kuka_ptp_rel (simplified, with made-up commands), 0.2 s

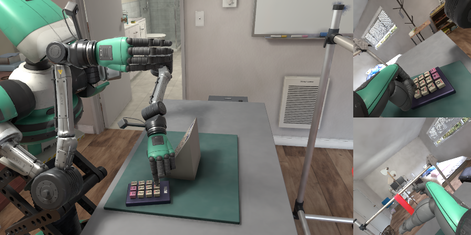R joints 64 1 -25 133 5 -91 99, 497 8 441, 55 83 -13, 84 -53 16, 96, tips 15 -12 123, 21 106 124, 4 106 125, -13 107 122, -28 104 102. L joints 104 46 -105 118 53 -27 39, 494 -26 54, 17 -25 -95, -54 79 -30, 0, tips 21 -44 80, 17 -47 124, 6 -43 74, -10 -40 66, -22 -39 59. Torso joints 175. Camera 837 -592 575, -39 81 -43, 91 42 -4

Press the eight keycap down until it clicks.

R: PTP_REL {A1 -0.13, A2 0.08, A3 0.13, A4 -0.40, A5 0.14, A6 0.43, A7 -0.08}
L: PTP_REL {A1 -2.12, A2 -0.55, A3 -0.07, A4 -1.34, A5 -2.02, A6 0.86, A7 0.31}
